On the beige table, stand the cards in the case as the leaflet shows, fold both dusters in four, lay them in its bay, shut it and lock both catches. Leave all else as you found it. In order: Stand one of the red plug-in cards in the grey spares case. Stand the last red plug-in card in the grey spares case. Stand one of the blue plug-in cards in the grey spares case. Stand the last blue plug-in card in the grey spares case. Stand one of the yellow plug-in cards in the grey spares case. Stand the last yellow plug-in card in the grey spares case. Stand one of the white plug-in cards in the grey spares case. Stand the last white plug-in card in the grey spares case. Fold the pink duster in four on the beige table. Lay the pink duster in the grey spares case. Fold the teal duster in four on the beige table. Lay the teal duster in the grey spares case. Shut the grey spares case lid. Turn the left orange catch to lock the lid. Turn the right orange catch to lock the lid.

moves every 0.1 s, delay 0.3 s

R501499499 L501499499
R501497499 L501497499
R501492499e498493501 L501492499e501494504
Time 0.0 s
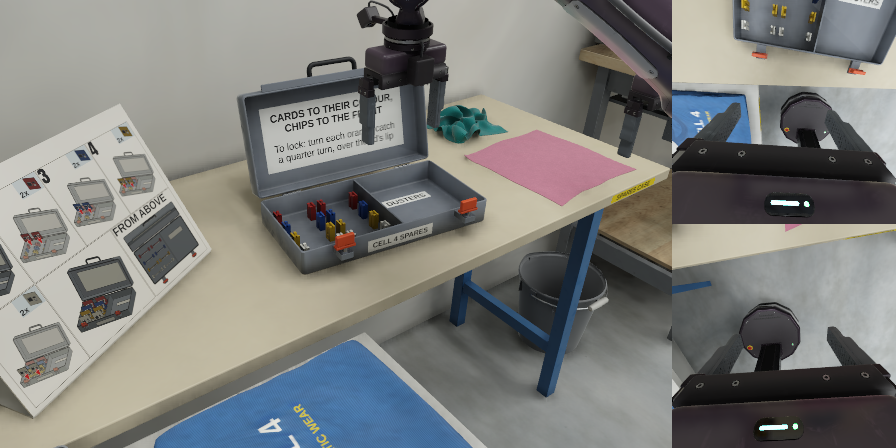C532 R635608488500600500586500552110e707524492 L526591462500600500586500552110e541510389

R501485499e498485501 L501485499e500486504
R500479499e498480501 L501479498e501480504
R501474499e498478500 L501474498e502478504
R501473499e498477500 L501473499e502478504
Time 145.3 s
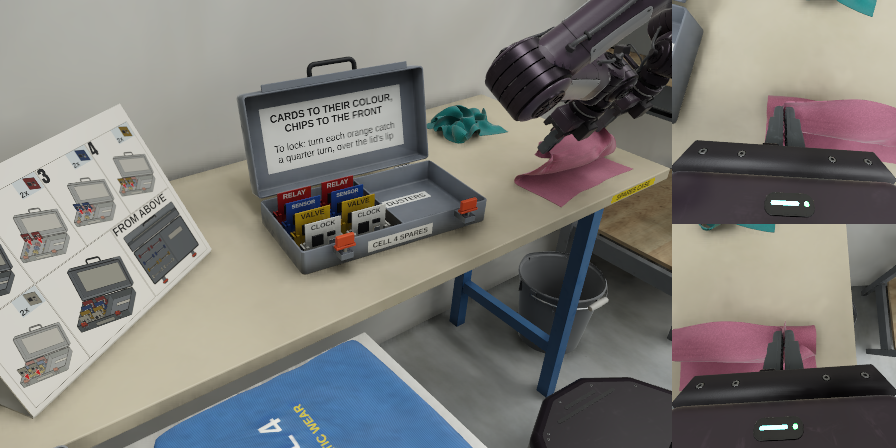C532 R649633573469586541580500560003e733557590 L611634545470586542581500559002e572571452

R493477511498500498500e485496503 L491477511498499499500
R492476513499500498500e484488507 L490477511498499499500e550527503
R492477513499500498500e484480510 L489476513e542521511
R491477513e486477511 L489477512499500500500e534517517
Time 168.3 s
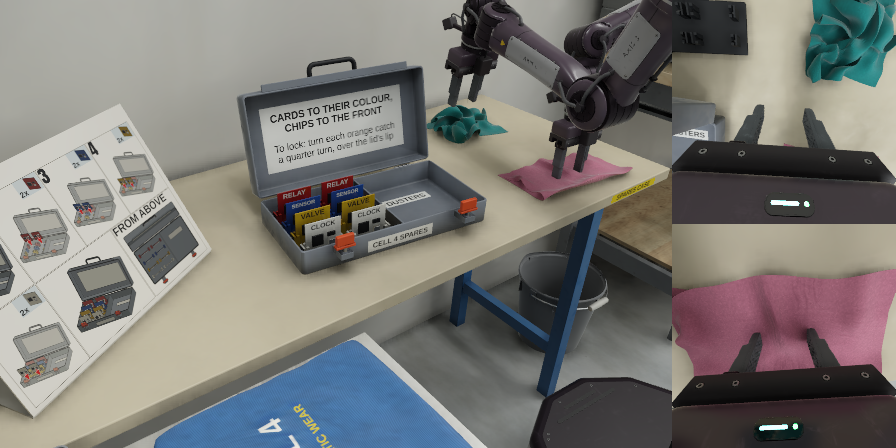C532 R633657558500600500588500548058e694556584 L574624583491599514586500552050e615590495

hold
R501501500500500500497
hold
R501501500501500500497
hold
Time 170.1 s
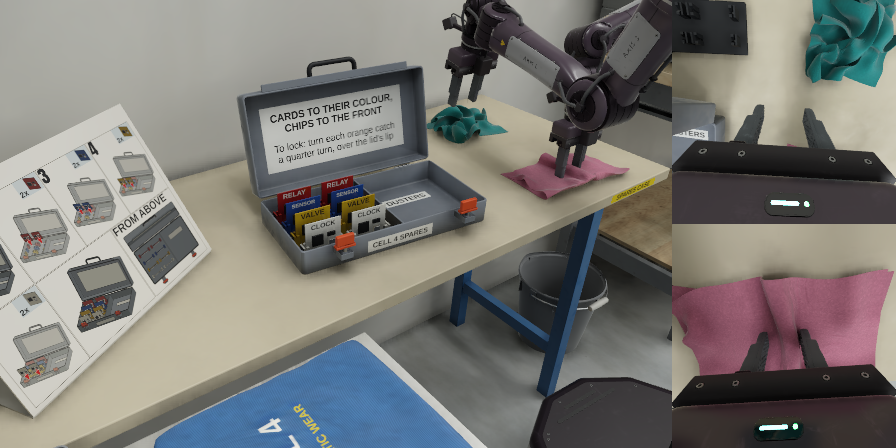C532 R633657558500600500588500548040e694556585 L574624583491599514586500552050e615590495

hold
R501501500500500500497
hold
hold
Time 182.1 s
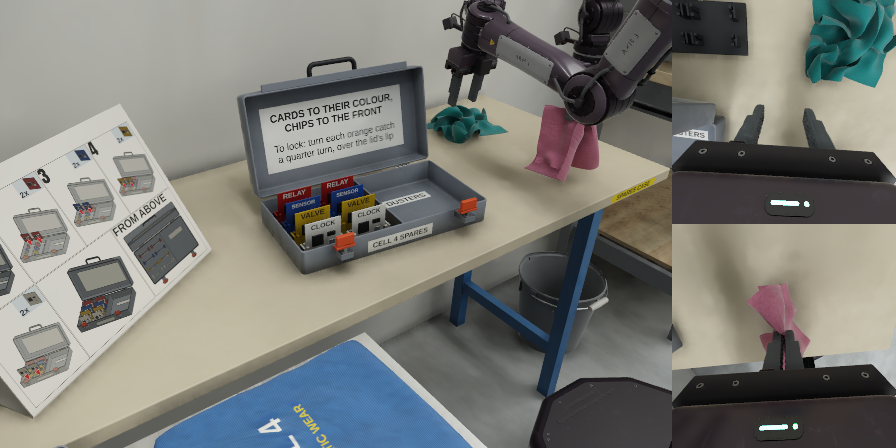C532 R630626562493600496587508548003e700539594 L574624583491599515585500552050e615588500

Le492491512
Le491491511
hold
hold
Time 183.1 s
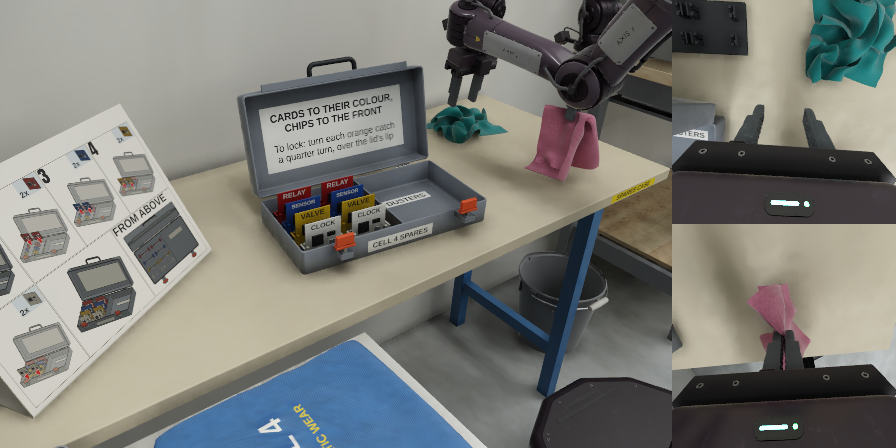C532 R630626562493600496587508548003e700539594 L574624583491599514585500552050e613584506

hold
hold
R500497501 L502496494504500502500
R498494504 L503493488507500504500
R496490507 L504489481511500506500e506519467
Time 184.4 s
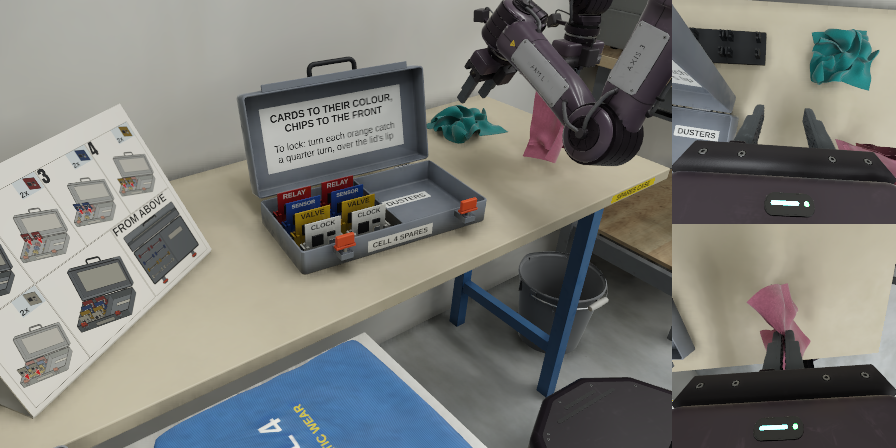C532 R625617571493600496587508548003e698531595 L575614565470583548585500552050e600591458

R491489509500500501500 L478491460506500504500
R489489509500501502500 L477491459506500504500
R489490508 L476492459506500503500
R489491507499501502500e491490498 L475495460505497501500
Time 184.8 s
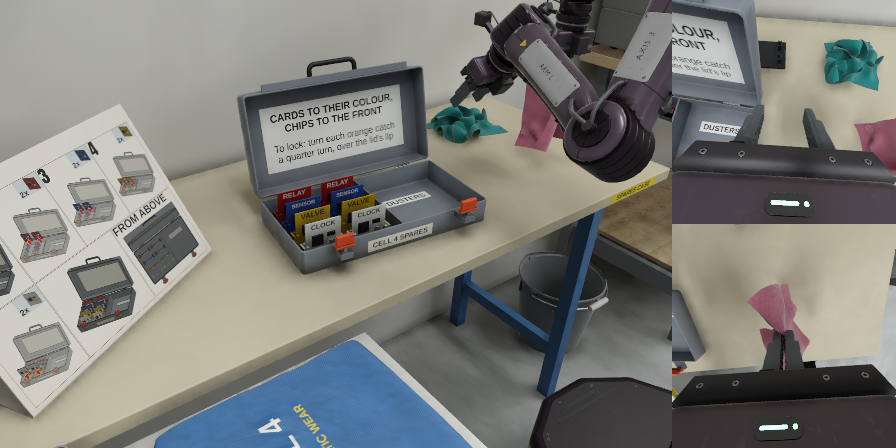C532 R621612575492600495587510547003e696528594 L566610548466575556586500552050e594579431

R489490508e492485497 L474498460504494498500
R489490509e490489496 L474499460503494495500
R489490508499501502500e492494497 L474499461503494494500
R491493506 L479500469502494496500e513496492
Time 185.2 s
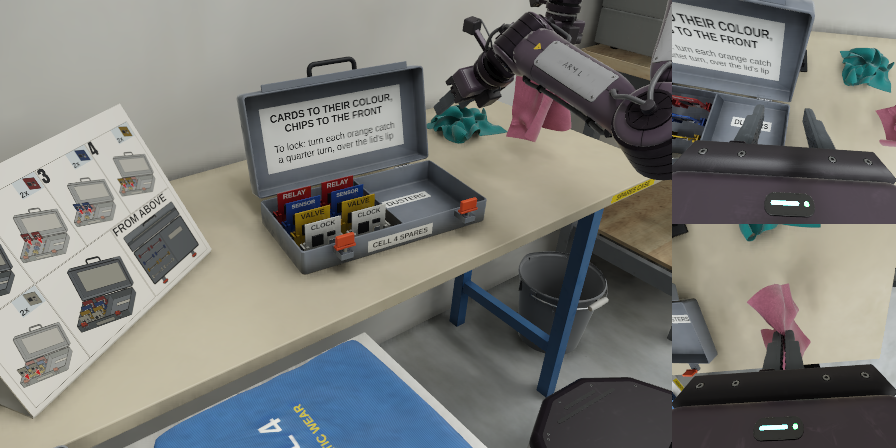C532 R615608578489599494588512546003e694523593 L554608530463570561583496555050e602568413

R494495504 L485500478501496498500e507502496
R498497502 L493500488501498498500e501502498
hold
hold
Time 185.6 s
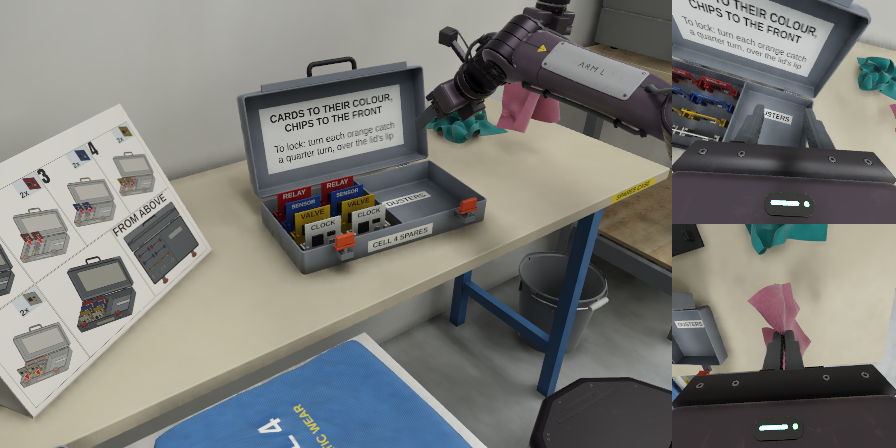C532 R611605581488599494588514545003e691522592 L545608516464571561579488561050e608566408

hold
hold
hold
R502499499 L502499501
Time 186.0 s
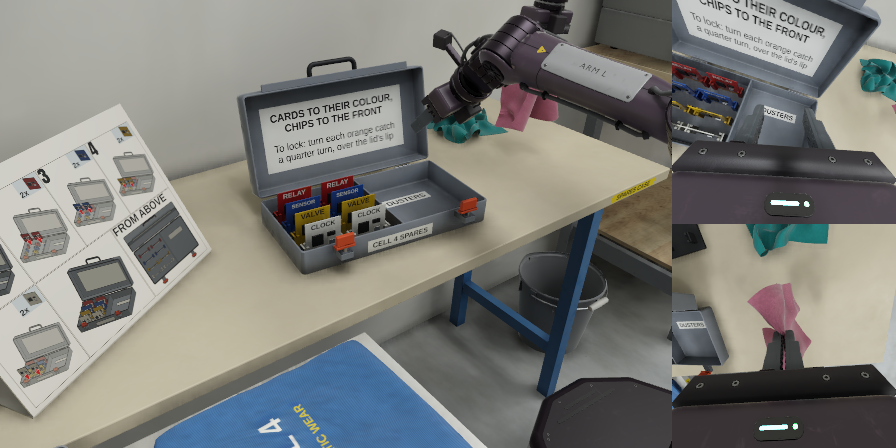C532 R610605582488599494588514545003e691522592 L544608515464571561578487561050e608565408

hold
hold
hold
hold
hold
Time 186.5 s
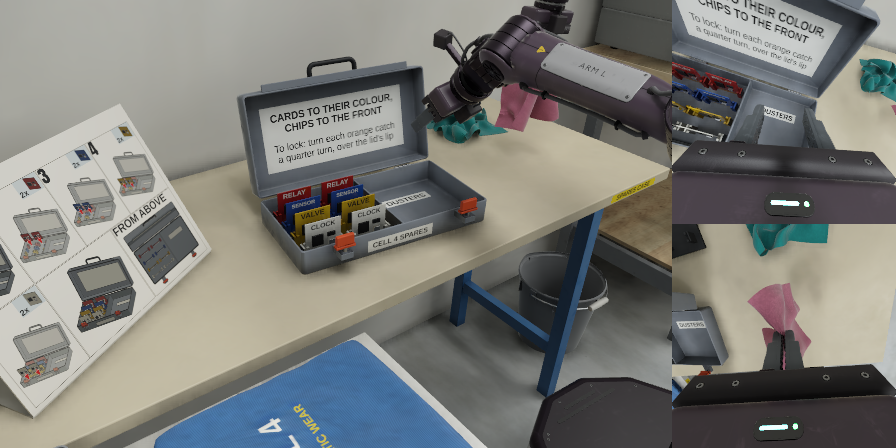C532 R610605581488599494588514545003e691522592 L544608516464571561578487561050e608565408

L502499499
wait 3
B500501500
B499506500
B497514500
B495521500
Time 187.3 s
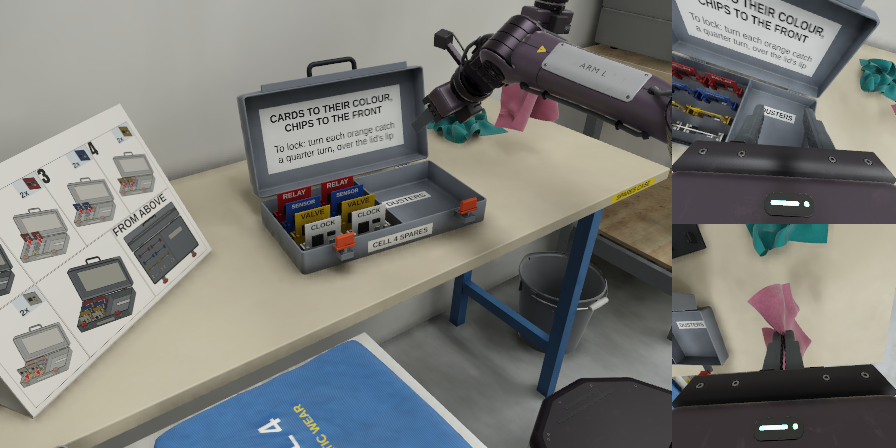C532 R610605581488599494588514545003e691522592 L544608515464571561578487561050e608565408

R499499497 B494528500
B493535500
B491540499
B490544499
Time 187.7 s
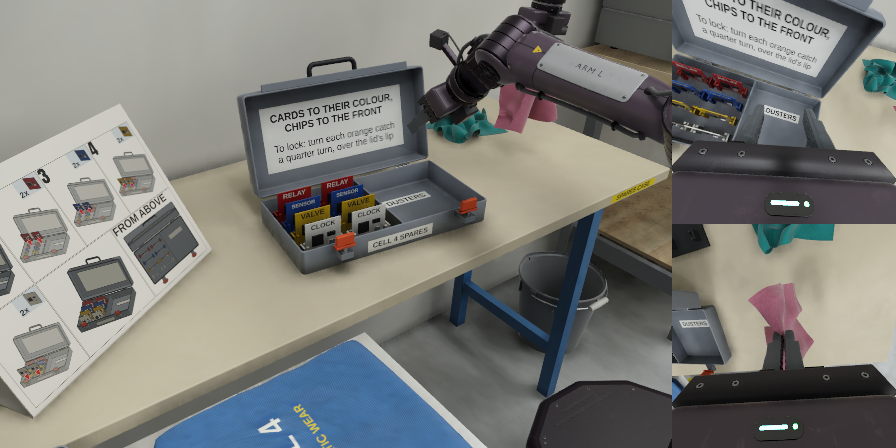C532 R606605577488599493588514545003e684522586 L540608511464571561578488561050e602565402

B490548500
R502499499 B489552500
B488554500
B488556500
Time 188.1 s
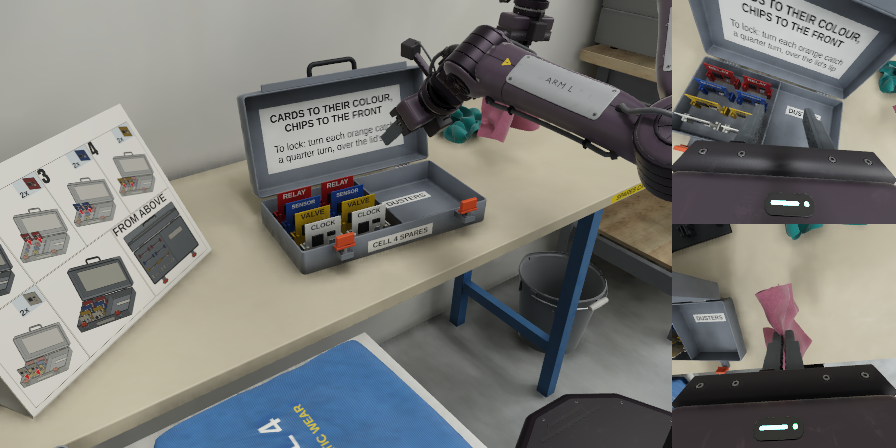C532 R592605564488599494588514545003e670522572 L525608498464571561578487561050e587565388

B488556500
B488555499
B489554499
B489551500
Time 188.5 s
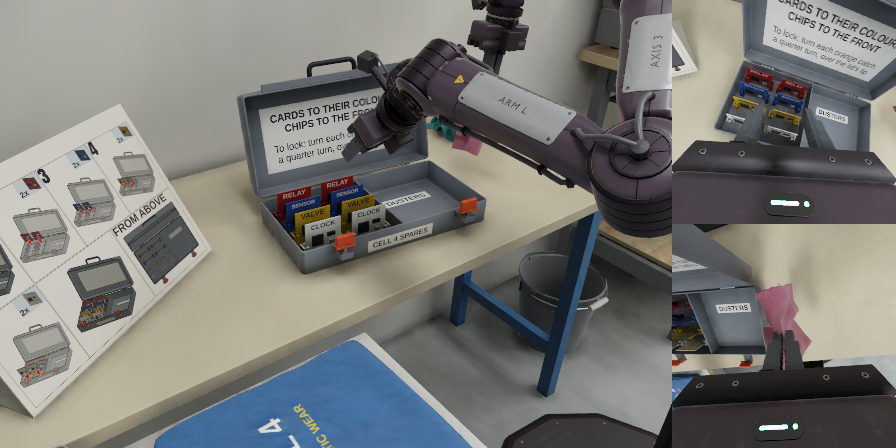C532 R573605547488599494588514545003e652522555 L507608481464571561578487561050e569565371

B490548500
B491544500
B492539500
B493532500
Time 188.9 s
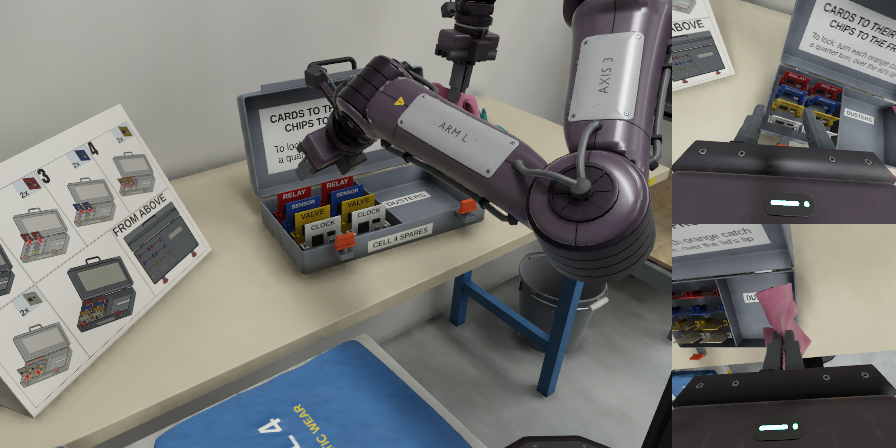C532 R556605530488599494588514545003e635522539 L489608464464571561578487561050e551565355

B494526499
B496519500
B497512500
B499505500
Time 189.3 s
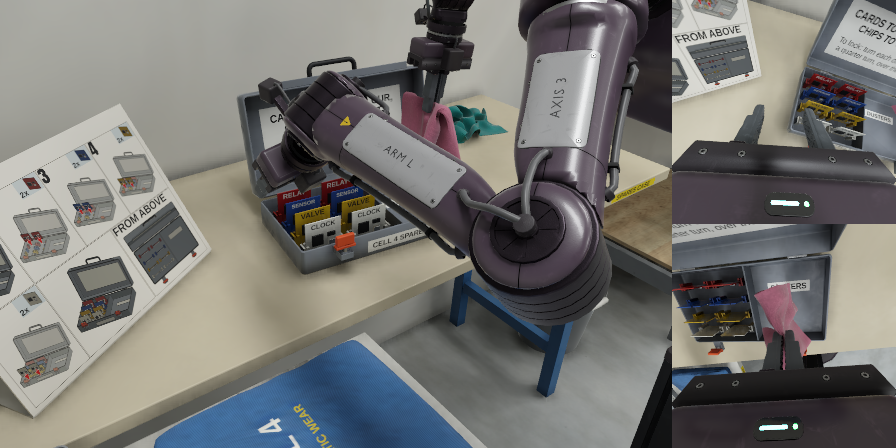C532 R543605519488599494588513545003e624522529 L477608453464571561578487561050e540565344

hold
hold
hold
hold
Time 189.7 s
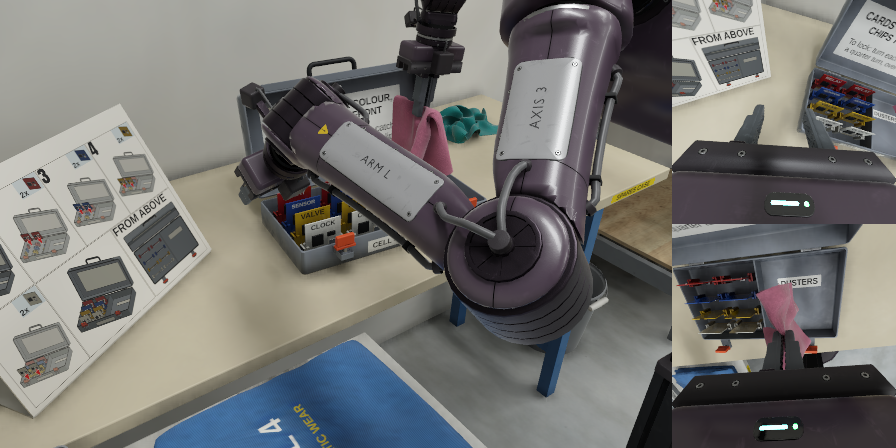C532 R541605516488599494588514545003e622522526 L474608450464571561578487561050e538565342

hold
R501499499 L501499499
hold
hold
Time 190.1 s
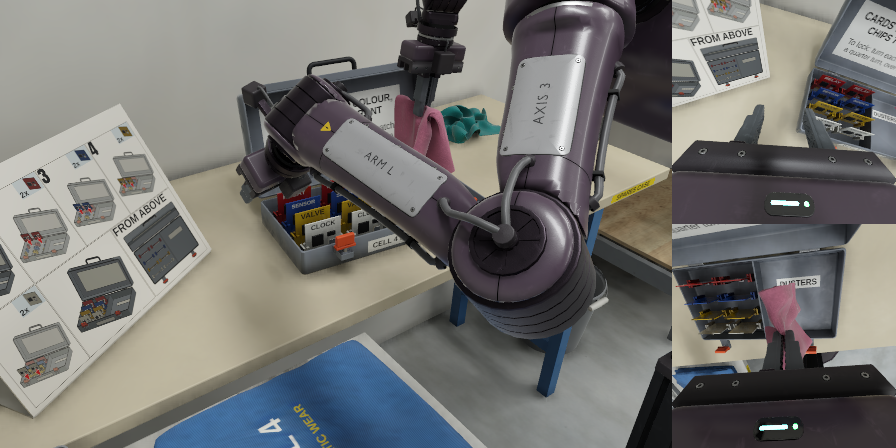C532 R541605516488599494588514545003e621522526 L474608450464571561578487561050e538565342

hold
hold
hold
hold
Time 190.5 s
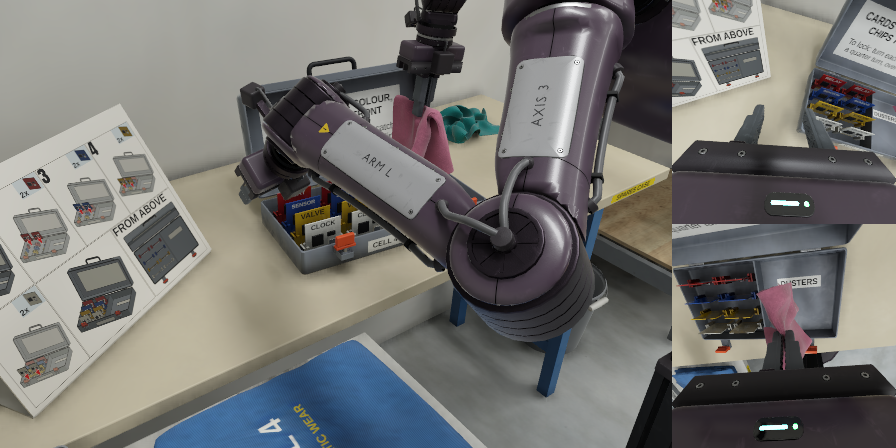C532 R541605516488599494588514545003e621522526 L474608450464571561578487561050e538565342

hold
hold
hold
hold
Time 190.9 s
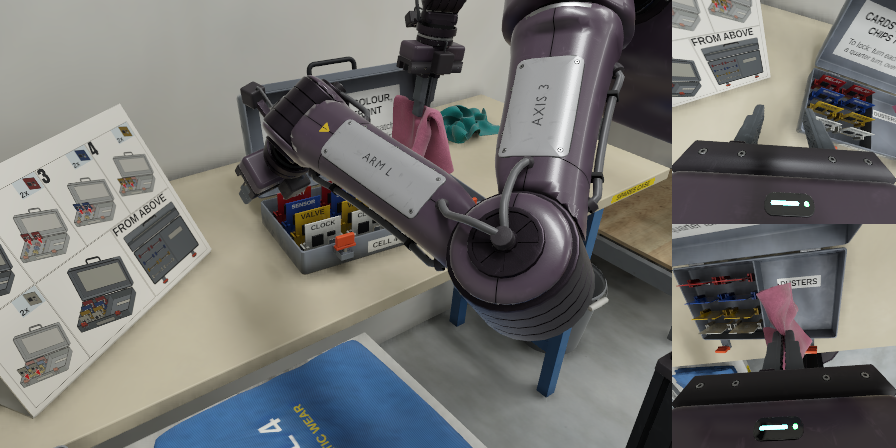C532 R541605516488599494588514545003e621522526 L474608450464571561578487561050e538565342

hold
hold
hold
hold
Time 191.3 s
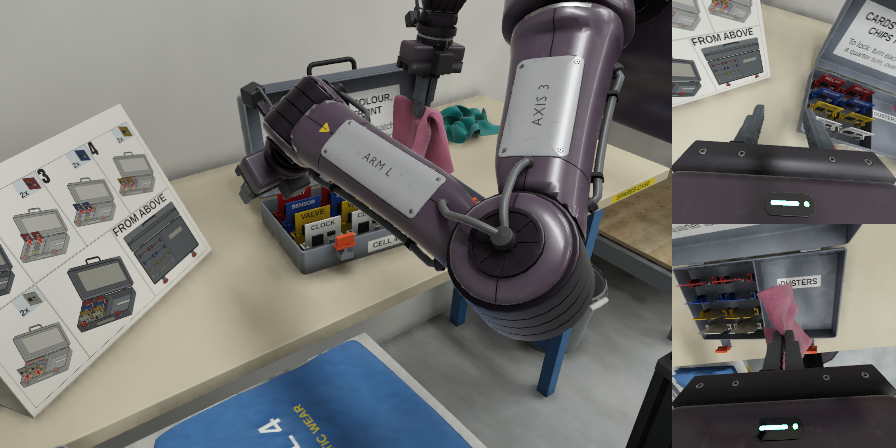C532 R541605516488599494588514545003e621522526 L474608450464571561578487561050e538565342

R497497497499500502500
R491494495498500504500
R484491493497500506500
R479489491497500507500
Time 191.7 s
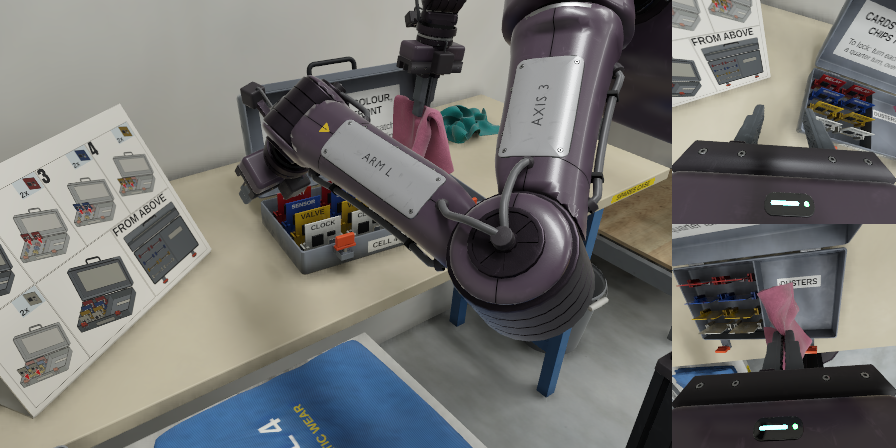C532 R540605516487599494588514545003e621522526 L474608450464571561578487561050e538565342

R478488490496500508500
R478488490496500508500
R478490490497500507500
R479492489497500506500
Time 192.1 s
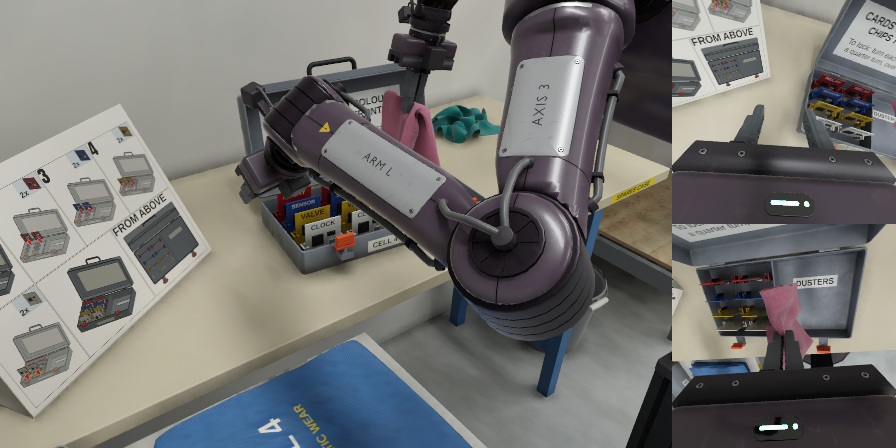C532 R532601513479597489586524544003e620523525 L474608450464571561578487561050e538565342

R481494489
R482496490
R482498490e479495487
R483499490
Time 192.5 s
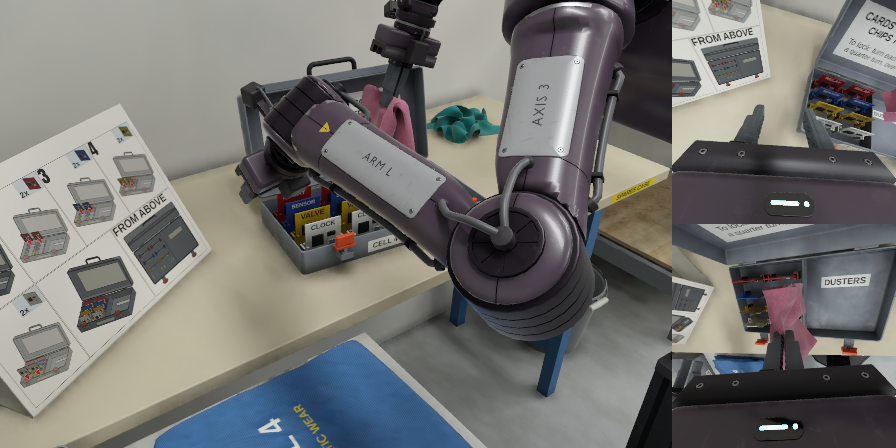C532 R522597508470594484584534543003e616524523 L474608450464571561578487561050e538565342

R483499490
R484500491
R488502493500500501500
R494504496
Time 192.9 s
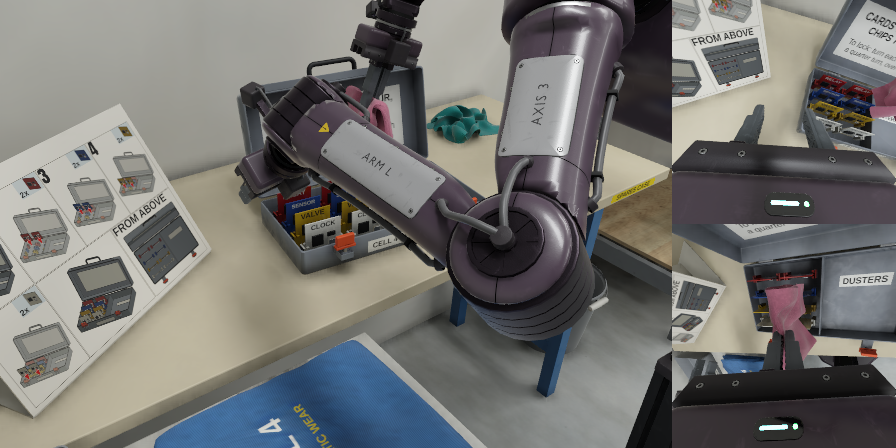C532 R513597504470594484584534543003e607522517 L474608450464571561578487561050e538565342

R502508500500500502500
R509511503
R512513504499500502500
R511513504499500502500
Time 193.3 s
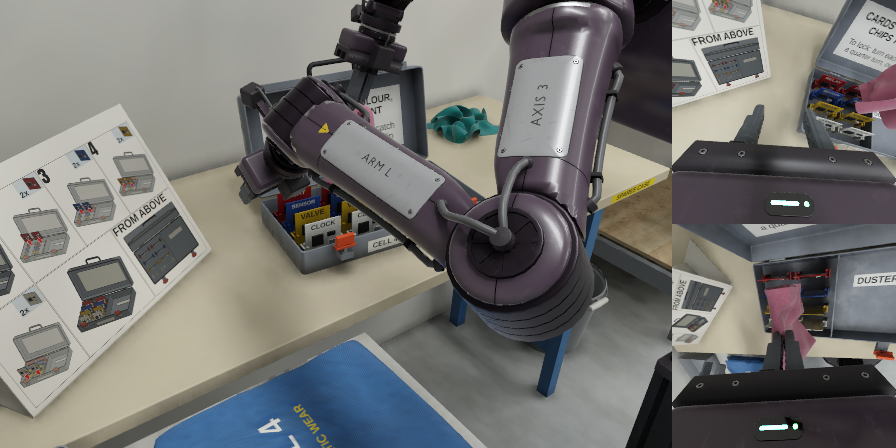C532 R508598501469594484584535543003e604524515 L474608450464571561578487561050e538565342

R510513504499500502500
R510513503499500502500
R509513503
R510513504499500501500
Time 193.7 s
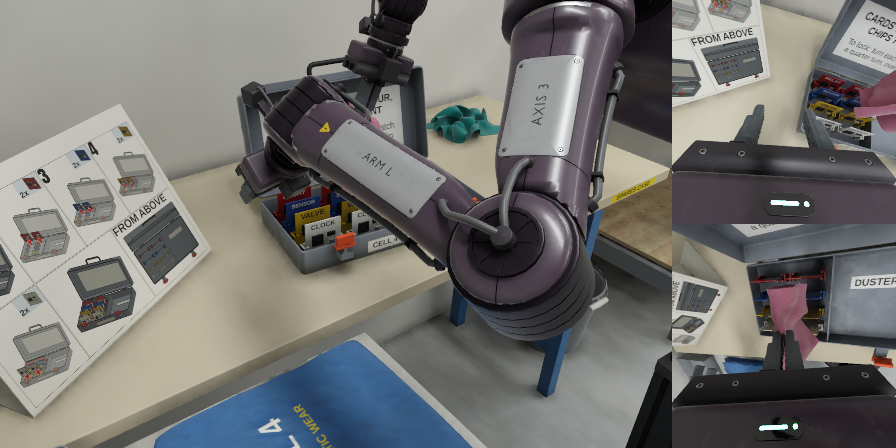C532 R512604503467593483583537542003e609529519 L474608450464571561578487561050e538565342

R509513503
R509515503e504505502
R508515503
R507514503500500501500
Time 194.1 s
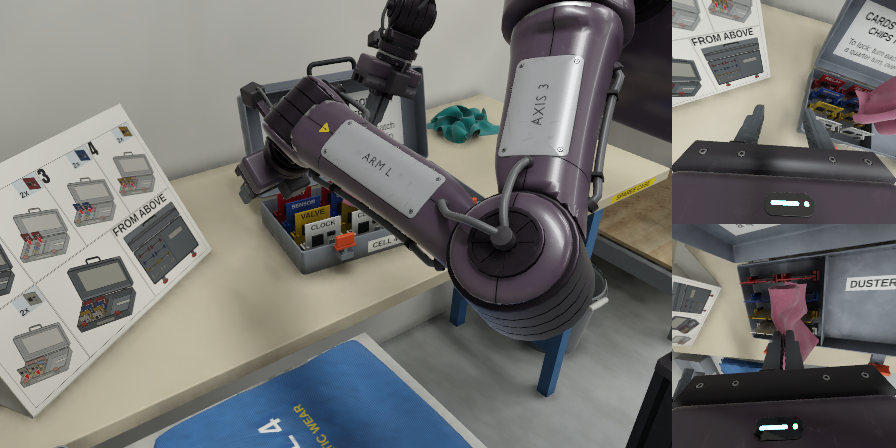C532 R516611505465592482582539542003e614533521 L474608450464571561578487561050e538565342

R508515503
R509515503
R508514503
R507513502
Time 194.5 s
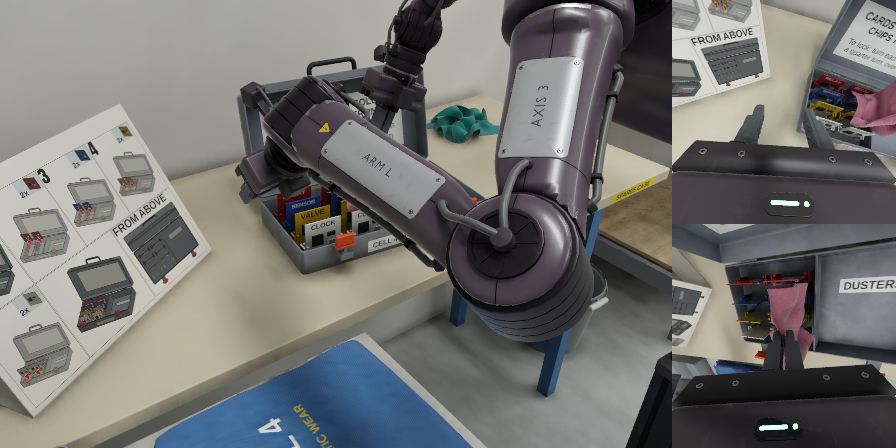C532 R519618507465592482582540542003e616536522 L474608450464571561578487561050e538565342

R505508501
hold
hold
hold
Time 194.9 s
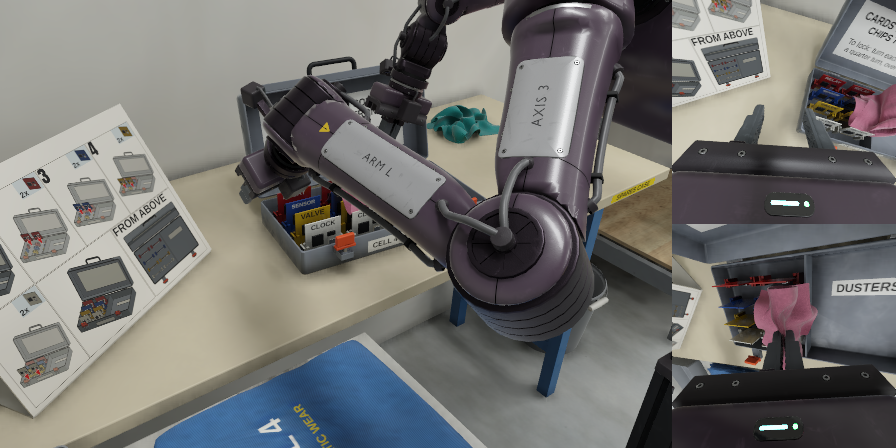C532 R521624508465592482582540542003e618539522 L474608450464571561578487561050e538565342

hold
R505505501499500501500
R509511503
R510513504499500502500
R510511504
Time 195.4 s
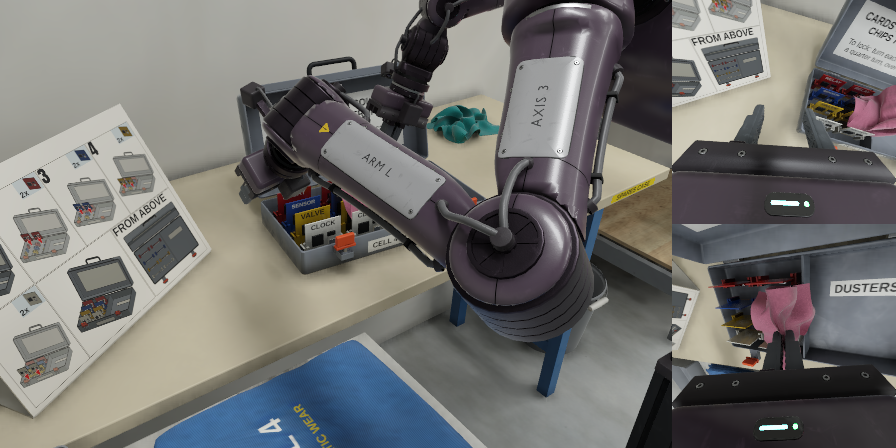C532 R521624508464592482582540542003e618539522 L474608450464571561578487561050e538565342

R511509504499500502500
R511509504499500502500
R511509505499500502500e509503503
R511509505499500502500
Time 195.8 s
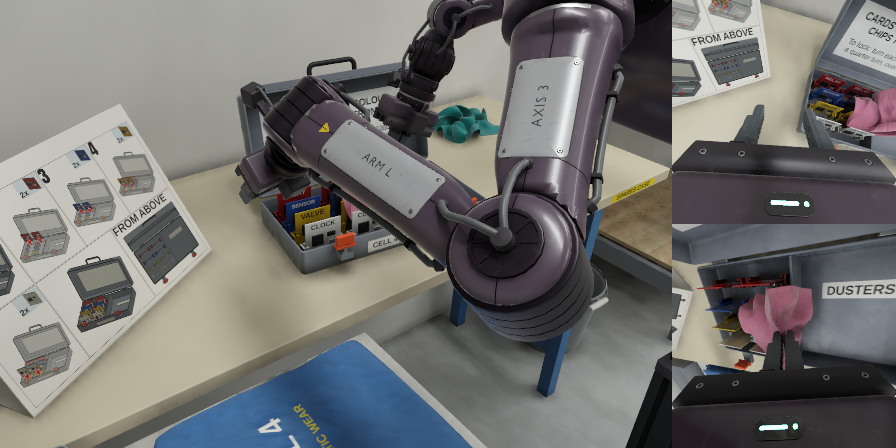C532 R525630510463591481581542541003e623543524 L474608450464571561578487561050e538565342

R511508504499500502500
R512509504499500502500
R511509505
R511509505500500502500
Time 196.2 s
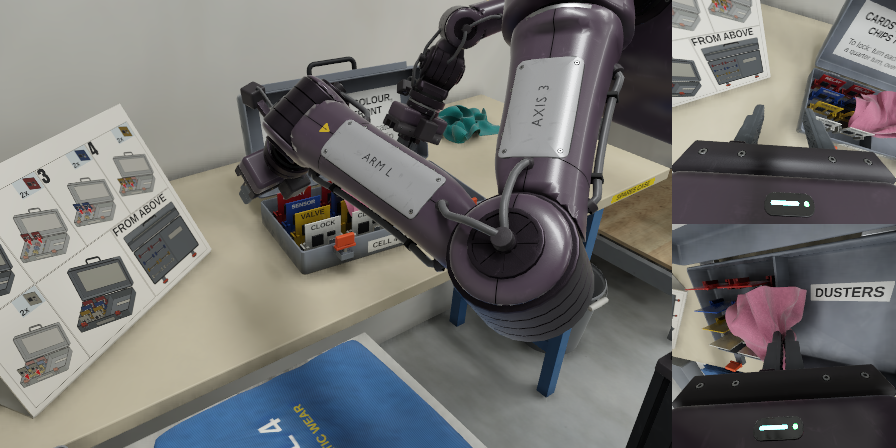C532 R530634512460589479580545541003e628544525 L474608450464571561578487561050e538565342

R511509504499500503500
R511508504
R511507505499500502500
R511508505
